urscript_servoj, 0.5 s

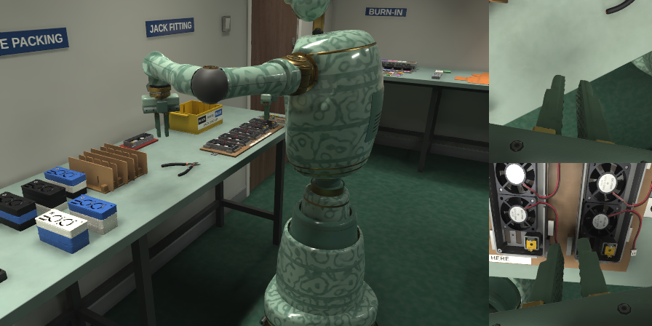R joints 87 69 -98 120 -131 91 11, 400 -317 66, 1 0 -100, 28 -96 1, 16. L joints 110 75 -99 107 -123 110 -50, 442 410 193, 1 0 -100, -72 -70 -1, 13. Torso joints 302. Base. Camera -357 1397 607, 42 -82 -38, -89 -46 0
servoj([1.5225, 1.2049, -1.7079, 2.1029, -2.2801, 1.5822, 0.1854]) # right
rq_move(218) # right
servoj([1.9152, 1.3168, -1.7295, 1.8727, -2.1408, 1.9197, -0.8664]) # left
rq_move(224) # left
set_torso([0.302])
set_base([0.000, 0.000, 0.0000])

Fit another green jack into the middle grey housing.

servoj([1.5904, 1.3297, -1.7504, 1.9101, -2.1511, 1.5290, -0.7843]) # right
set_base([0.000, 0.000, -0.0004])
